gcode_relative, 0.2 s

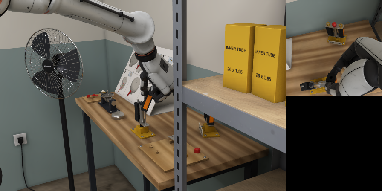R 688 21 179, 20 63 -75, 58 -69 -43, 6, tips 22 47 177, 22 86 178, 9 63 92, -14 60 81, -31 58 74. Camera -137 -647 506, 73 62 -30, 64 -77 -4

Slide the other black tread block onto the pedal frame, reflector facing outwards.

G91 G1 X4.4 Y9.1 Z7.5 A-1.4 B-4.9 C6.2 S0.0
